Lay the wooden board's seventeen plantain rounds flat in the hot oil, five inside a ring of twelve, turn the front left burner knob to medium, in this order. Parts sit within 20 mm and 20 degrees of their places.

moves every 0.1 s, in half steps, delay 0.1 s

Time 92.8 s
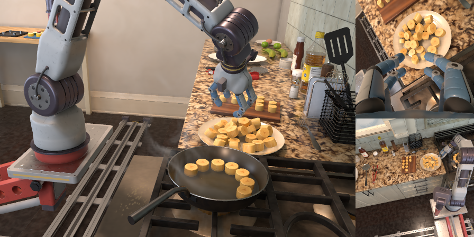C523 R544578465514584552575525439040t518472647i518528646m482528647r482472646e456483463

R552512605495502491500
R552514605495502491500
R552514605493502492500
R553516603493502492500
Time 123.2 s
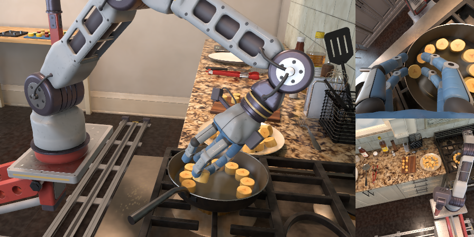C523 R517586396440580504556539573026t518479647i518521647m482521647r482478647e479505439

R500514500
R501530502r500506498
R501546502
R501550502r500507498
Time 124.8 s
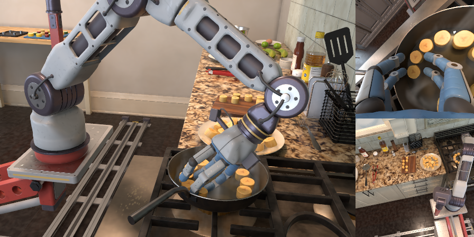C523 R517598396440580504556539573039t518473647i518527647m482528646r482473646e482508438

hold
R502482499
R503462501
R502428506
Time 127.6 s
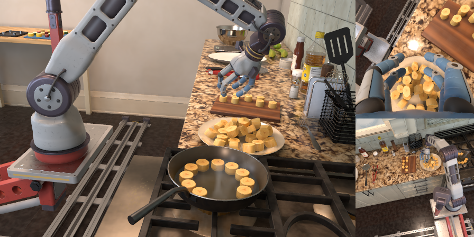C523 R550585518471586541591511540041t518472647i518528647m482528646r482472647e481497485

R532514614503516491500
R532514614503514491500
R532516614503514491500
R531522612504514492500
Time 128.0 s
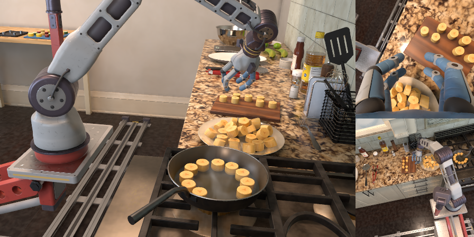C523 R556587542481587546595505531041t518472647i518528647m482528646r482472647e483500495

R530530610502512493500
R527538598502508493500
R522542583501506496500
R518536557
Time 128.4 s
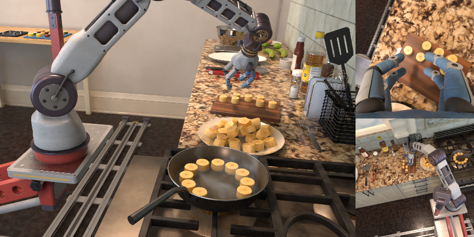C523 R562593563487587548597501524041t518472647i518528647m482528646r482472647e487506504

R511526534
R505512515
hold
hold
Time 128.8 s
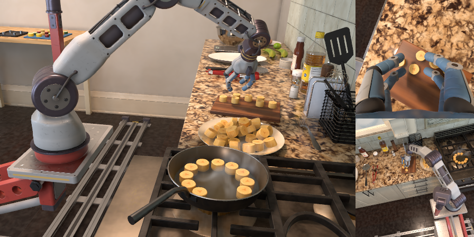C523 R564598570488587548597501523041t518472647i518528647m482528646r482472647e490509507

hold
hold
R499510498
R497524499
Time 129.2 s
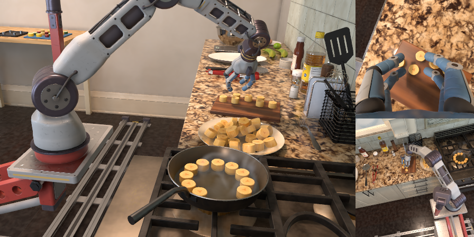C523 R564598570488587548597500523041t518472647i518528647m482528646r482472647e490509507

R497540499
R496546501t500502500i500498500m500499500r500502500
R498540501t500505500i500495500m500495500r500505500
R498526501t500505500i500495500r500505500
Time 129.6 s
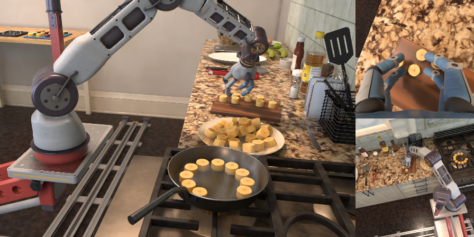C523 R563605570488587548597500523040t518472647i518528647m482528646r482472647e491511508

Rt500505500i500495500m500496500r500505500
Rt500502499i500496499m500497499r500504499
R500500500t500508498i500488497m500489497r500512497
R500498500t500513496i500482494m500481494r500519493
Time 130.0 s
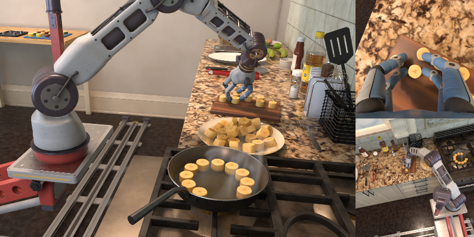C523 R563608570488587548597500523027t518478646i518521646m482523646r482478646e492512508

R500482500i500484494m500482494
R500464500t500494502i500508503m500500501r500500501
R500452500
R500456500
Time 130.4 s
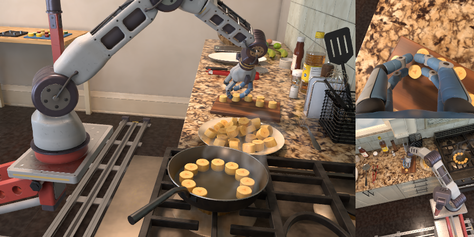C523 R563603570488587548597500523012t518484645i518512644m482522646r482478647e490510507

R500472500
R500488500m500498500r500501499
Rr500502499
hold
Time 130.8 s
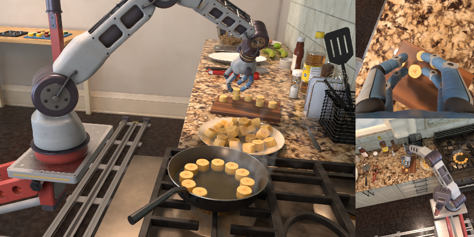C523 R563598570488587548597500523026t518479646i518521647m482522647r482478647e489509507

Rm500497500r500502499
Rm500497499
R500494494r500502499
R496484482m500497499r500503499
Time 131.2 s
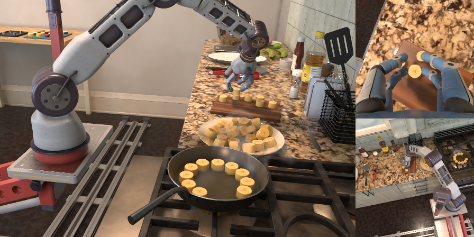C523 R563598570488587548597500523026t518479646i518521647m482522647r482478647e489509507

R491468459500496500500m500497499
R485454431501492502500
R481450407499488504500
R476460392498484507500r500504499
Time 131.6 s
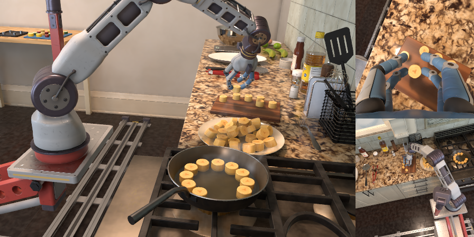C523 R561591559486586548596501527026t518479646i518521647m482522647r482478647e485503500

R475474386498480507500m500497499
R474482384496476508500
R474488384496474508500
R476490384497474509500m500496499r500505499
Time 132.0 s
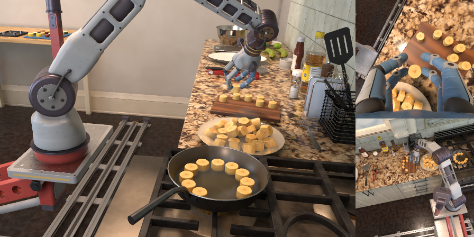C523 R556586539477587545592505538026t518479646i518521647m482522647r482478647e484500493

R475490382497474509500
R475492382494474508500
R474490384494474508500
R474492384494474508500
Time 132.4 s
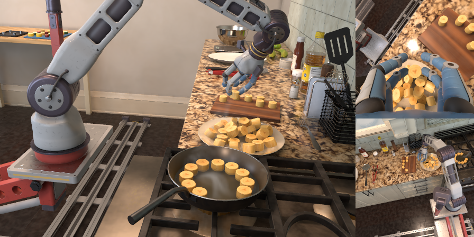C523 R550584513465586537583511555026t518479646i518521647m482522647r482478647e484499482

R474492384494474508500
R473492383494474506500r500505499
R476492384494474506500
R476490384492474507500m500495498
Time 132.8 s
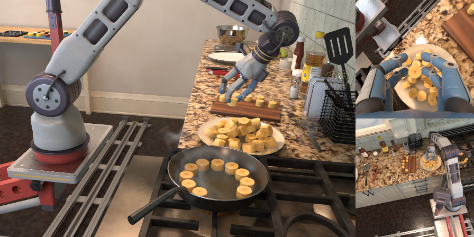C523 R545582489455585527572516568026t518479646i518521647m482522647r482478647e484499475

R474490384492474507500
R473492383492474507500
R473494383492474507500r500506499
R474494384491474505500m500495499
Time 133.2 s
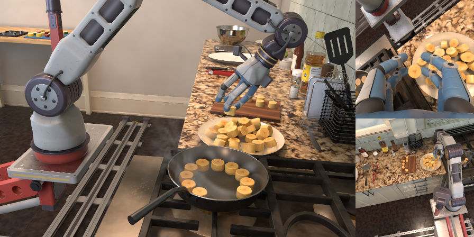C523 R540580465448584514558523578026t518479646i518521647m482521646r482478647e483499468

R474494384493474504500
R474496384493474504500
R475500382491474505500
R473500383490474503500r500506498
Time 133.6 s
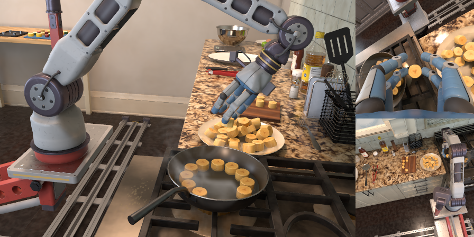C523 R534579441444583501543528586026t518479646i518521647m482522647r482479647e482499461

R473502383490474503500
R474502384490474503500m500494499
R474504384490474503500
R474506384490474503500
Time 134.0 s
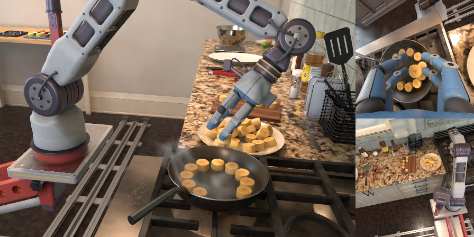C523 R529579417444582487527534590026t518479646i518521647m482522647r482479647e480499455

R476512390492478501500
R480526404492482501500r500505498
R483532426494486500500m500493498
R490532455
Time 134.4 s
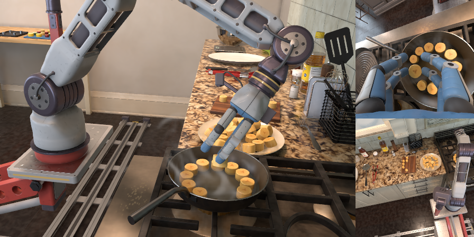C523 R524582396445580475514538591026t518479646i518521647m482522647r482479647e478500448

R495520478
hold
hold
Rm500493498r500506498
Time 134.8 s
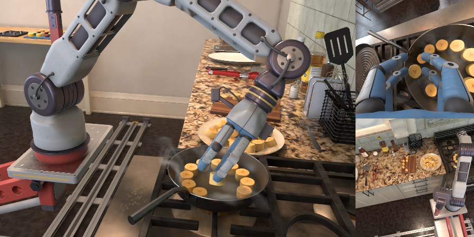C523 R523586392446580473513539591026t518479646i518521647m482521647r482479647e479501447

hold
R500504500
R500516500
R500530500
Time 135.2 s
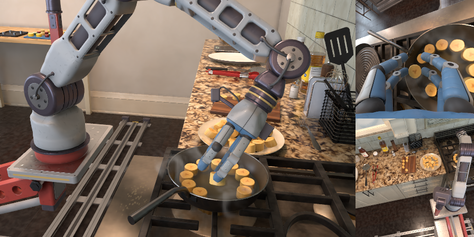C523 R523586392446580473512539591026t518479646i518521647m482521647r482479646e479501447

R500544500
R500550500
R501542502
R501526502t500498500i500502500m500495498r500504499
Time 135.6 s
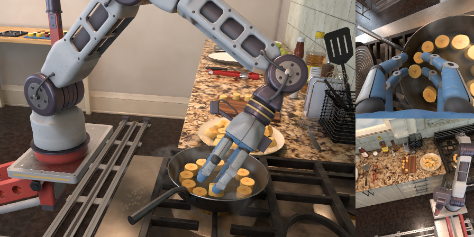C523 R523595392446580473512539591026t518479646i518521647m482521647r482479646e482504446

R500512500t500495500i500506500m500499499r500500499
Rt500494500i500506500m500501499r500498499
R500500500m500503499r500498499
Rm500503499r500498499
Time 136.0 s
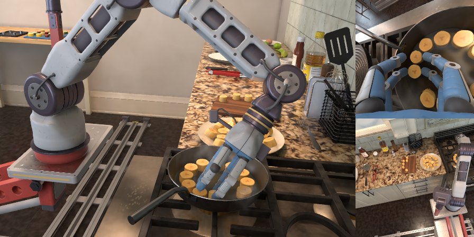C523 R524598392446580473512539591035t518474647i518525647m482522646r482477646e482504445

Rm500504500r500497500
Rm500504501r500497501
hold
Rm500502501
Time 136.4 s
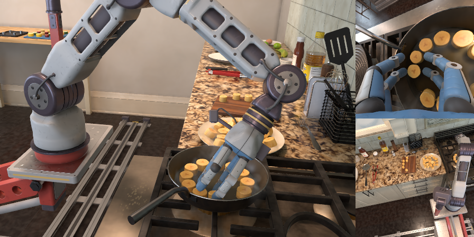C523 R524598392446580473513539591039t518473647i518527647m482526646r482474646e482504445

hold
hold
hold
R500484500
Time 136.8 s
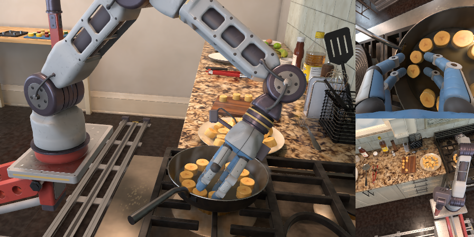C523 R524597392446580473513539591039t518473647i518527647m482527646r482473646e482504445

R500462500
R501430504500498500500
R504410513503496501500
R508412544503488501500
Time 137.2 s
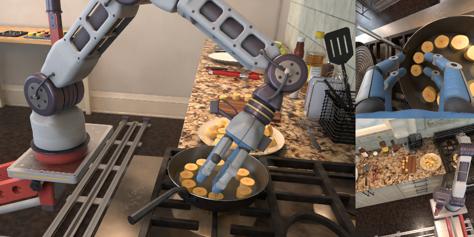C523 R524588392446580473512539591039t518473647i518527647m482527646r482473646e478500448

R511436574504480501500i500501500r500499500
R513466601506472500500
R514490611508470499500
R514502617509468501500
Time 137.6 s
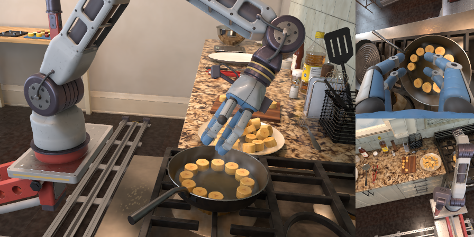C523 R526577408451581468498536593039t518472647i518528647m482527646r482472646e473493459

R516504619509468501500t500499500m500501500
R516504619509468501500
R518504618509468501500
R518504618509466501500
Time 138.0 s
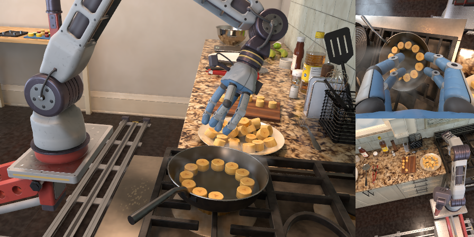C523 R529578432458582462476531592040t518472647i518528647m482528647r482472646e469489471

R518508618509466503500
R518508618508466504500
R518510618508466504500
R518510618508466504500
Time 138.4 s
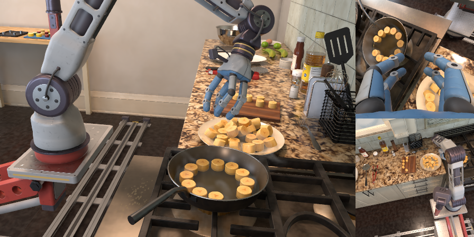C523 R533579456466583456453526585040t518472647i518528647m482528647r482472646e468488481

R520510617510466505500
R520512617508466506500
R520512615508466506500
R520512615508466506500
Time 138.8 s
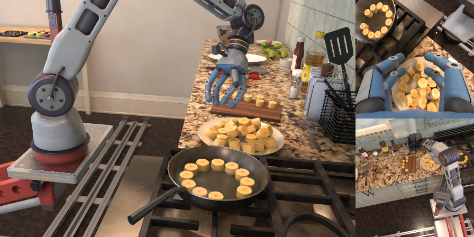C523 R536581477473585454436520574040t518472647i518528647m482528647r482472646e469489489

R522512615506464506500
R520512617506464506500
R520514617506466506500
R522512617506466506500
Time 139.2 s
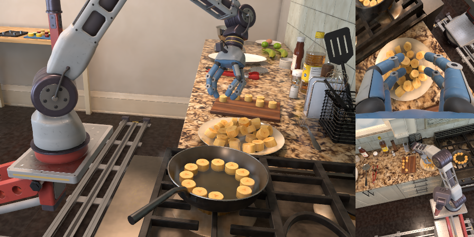C523 R541583500481585451418514556040t518472647i518528647m482528647r482472646e472492500

R522512617504466507500
R522512617504466507500
R522514615504466507500
R522514615504466507500
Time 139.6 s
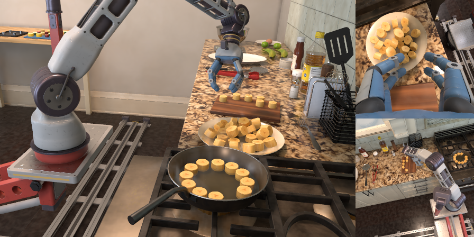C523 R546586527489586450406507533040t518472647i518528647m482528647r482472646e476501515

R522516615502466508500
R522524615502470506500
R520532611502474506500
R517538600501480504500
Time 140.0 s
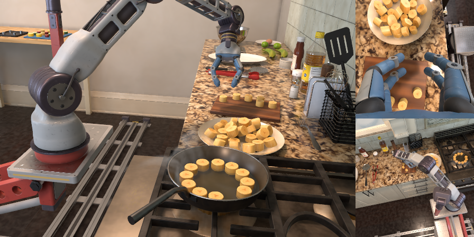C523 R549589548496586450401503513040t518472647i518528647m482528647r482472646e479509525

R513542582501486504500
R510536558
R506524534
R503512516
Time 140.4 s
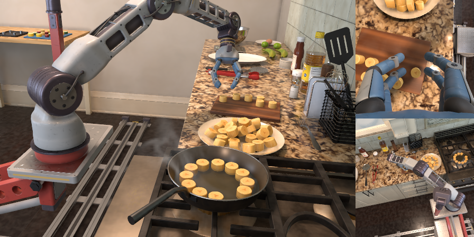C523 R552597565498587450400500503040t518472647i518528647m482528647r482472646e483522536

hold
hold
hold
R497510499
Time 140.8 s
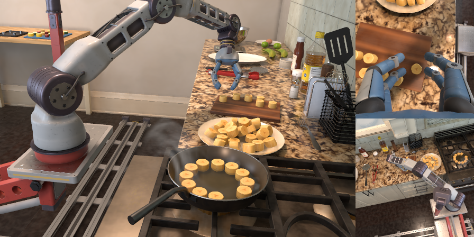C523 R552598567498587450400500503040t518472647i518528647m482528647r482472646e484524537

R495522497
R495536497
R495544497t500502500i500498500m500498500r500501500
R497540499t500505500i500494500m500495500r500505500
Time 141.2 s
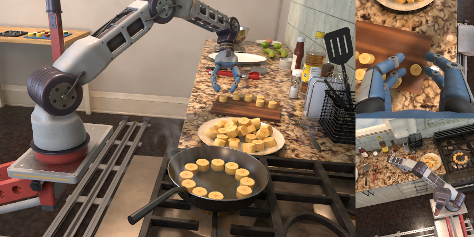C523 R552602566498587450400500503040t518472647i518528647m482528647r482472646e484524538

R499528498
R500512500t500505500i500495500m500495500r500505500
R500504500t500502500i500496499
Rt500508498i500488496m500488497r500511497
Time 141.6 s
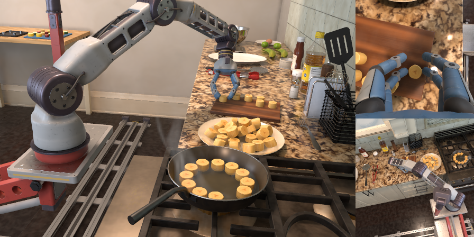C523 R551608566498587450400500503028t518478646i518522647m482523647r482477646e485526538

R500496500t500501500i500499500m500499500r500501500
R500482500t500504499i500494499m500493498r500507498
R500464500t500497501i500505502m500499500r500501500
R500454500t500498501m500499500
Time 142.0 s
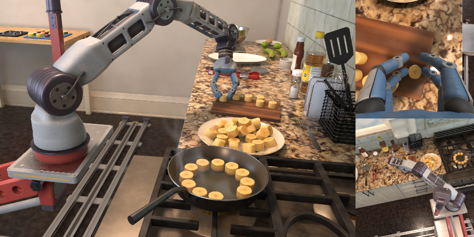C523 R551606566498587450400500503018t518482646i518516645m482521646r482478646e484525538

R500456500i500505501
R500472500r500502500
hold
R500498500m500498500
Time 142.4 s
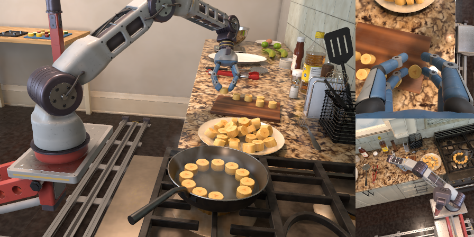C523 R551599566499587450400500503025t518479647i518520647m482522647r482478647e483523537

hold
Rr500503500
Rm500497499
R500494494
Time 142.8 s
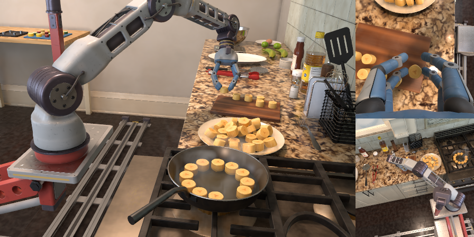C523 R551598566498587450400500503026t518479647i518521647m482522647r482478647e483523537

R499484484r500503499
R496468459499502498500m500497499
R492456433499506498500
R488452409499512496500
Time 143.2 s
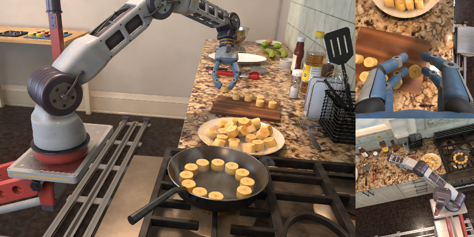C523 R551594561499587450400501504026t518479647i518521647m482522647r482478647e481516532

R488460395498516494500m500496499
R485470387500518494500r500504498
R485480385500520494500
R484486383498524492500
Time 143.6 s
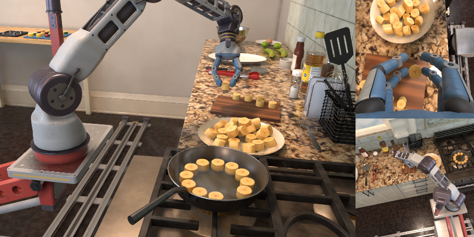C523 R548587539496587450401504515026t518479647i518521647m482522647r482479647e476502518

R485490385498524492500
R485490385498524492500
R485490385496524493500m500495499
R485490385496524493500
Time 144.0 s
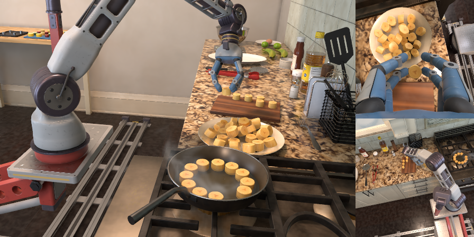C523 R546585519493587450405509529026t518479647i518521647m482522647r482479646e473496509

R484488383496524493500m500495498
R484488383496522493500
R485490385496522493500
R487490385496524493500r500505499
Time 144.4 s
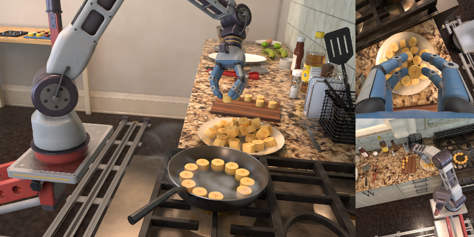C523 R542583492489586449412516546026t518479647i518521647m482521646r482478646e468489495

R487490385496524493500
R487490385494524494500m500495499
R485490385494524494500
R485492385494524494500
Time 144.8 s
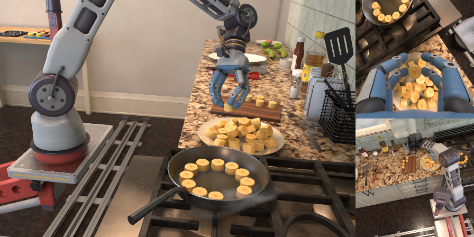C523 R540581472485585449421520558026t518479647i518521647m482521646r482478646e466487488

R484492383494522494500
R487494385492522494500
R487494385492524494500r500506499
R487498385492524494500
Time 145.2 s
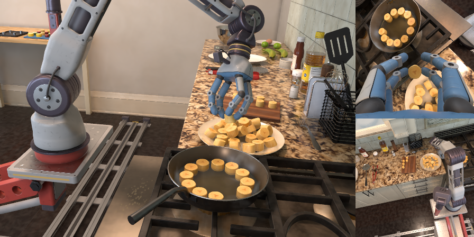C523 R537579445480583449434527570026t518479647i518521647m482521646r482478646e465486477

R487500385492524494500
R489500384492524496500
R489500384492524496500
R488502382492522496500m500494499
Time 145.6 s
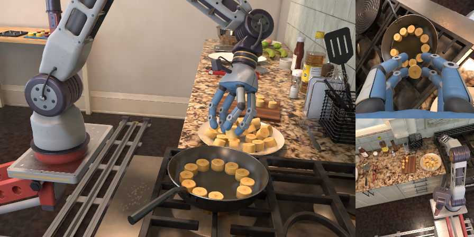C523 R534579422474582449448532579026t518479647i518521647m482522647r482479647e467488468

R487504385492522496500
R489512392492520496500
R489526407492516496500
R493532431495510497500
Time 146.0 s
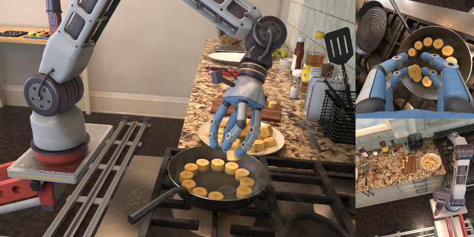C523 R532580401469581450460537584026t518479647i518521647m482521647r482479647e470491460

R495530458497506499500
R498520482498502501500
R498510494
hold
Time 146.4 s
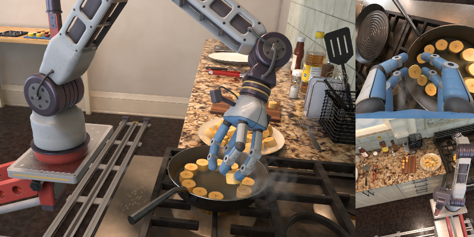C523 R531586391467580450465539585026t518479647i518521647m482521647r482479647e473495454

R500500500
Rm500493498
R500502500
R500514500
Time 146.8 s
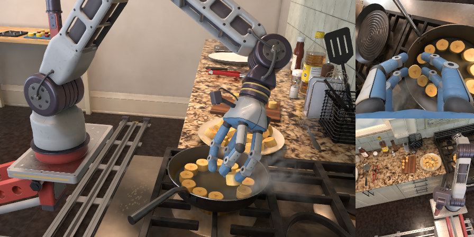C523 R531586391467580450465539585026t518479647i518521647m482521647r482479647e474495454

R501528502r500506498
R501544502
R501550502
R500542500
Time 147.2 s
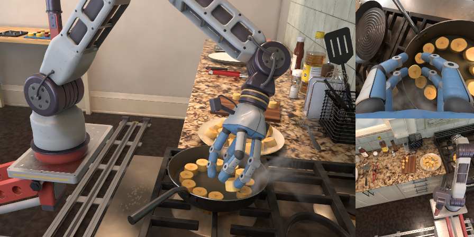C523 R531593391467580450465539585026t518479647i518521647m482521647r482479647e476497453

R498526501t500499500i500502500m500495498r500505499
R500512500t500495500i500505500m500499498r500501499
Rt500494500i500506500m500501498r500498499
Ri500505500m500503499r500498499
